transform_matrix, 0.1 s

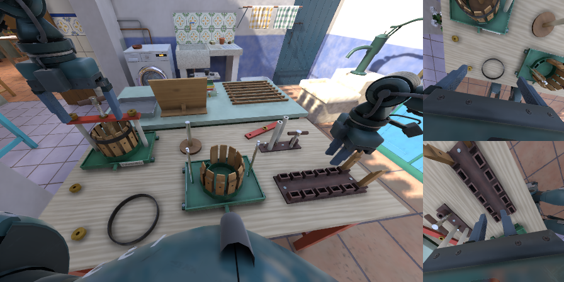R 439 -325 181, -1 -1 -100, -99 12 1, 31. L 369 337 319, -2 1 -100, 26 -96 -1, 110. Base. Head 7 43. Camera 112 10 509, 73 9 -68, 12 -99 0
right matrix: -0.122 -0.992 -0.006 0.439 -0.992 0.122 -0.007 -0.325 0.008 0.005 -1.000 0.181; gripper: 0.031
left matrix: 0.964 0.264 -0.018 0.369 0.264 -0.965 0.010 0.337 -0.014 -0.014 -1.000 0.319; gripper: 0.110
base: 0.000 0.000 0.000
head: 0.123 0.750

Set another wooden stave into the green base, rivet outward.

right matrix: 0.022 -1.000 -0.006 0.466 -1.000 -0.022 -0.009 -0.374 0.009 0.006 -1.000 0.180
left matrix: 0.964 0.264 -0.018 0.368 0.264 -0.965 0.011 0.338 -0.014 -0.015 -1.000 0.319
